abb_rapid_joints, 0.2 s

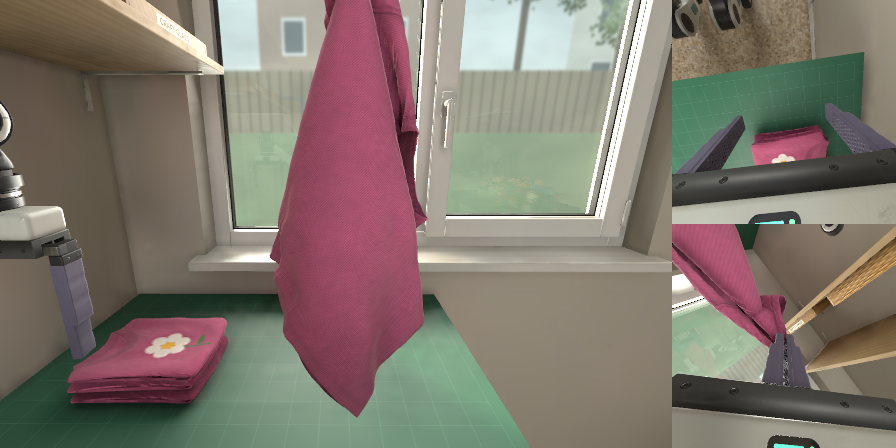R joints 134 18 -55 53 -83 77 -125, 507 -24 1434, 66 70 -27, -36 61 71, 3. L joints -34 138 38 76 128 -93 16, 488 374 979, 0 0 -100, 0 100 0, 128. Torso joints 196. Base. Head 0 15. Camera 161 0 1215, 97 0 -25, 0 -100 0
T_ROB_R: MoveAbsJ [134.4,18.2,-55.3,53.3,-83.4,76.7,-125.0], vmax, fine, tool0;
T_ROB_R: g_MoveTo 2.6;
T_ROB_L: MoveAbsJ [-34.4,137.7,38.2,75.5,128.1,-93.1,15.8], vmax, fine, tool0;
T_ROB_L: g_MoveTo 128.0;
Set_torso [195.7];
Set_base [0.0,0.0,0.0];
Set_head [-0.1,14.9];

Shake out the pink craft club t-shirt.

T_ROB_R: MoveAbsJ [134.3,18.3,-55.2,53.3,-83.3,76.6,-125.2], vmax, fine, tool0;
T_ROB_R: g_MoveTo 0.0;
T_ROB_L: MoveAbsJ [-34.5,137.8,38.3,75.4,128.2,-93.2,15.8], vmax, fine, tool0;
Set_base [0.2,0.0,-0.6];
Set_head [-0.1,15.0];
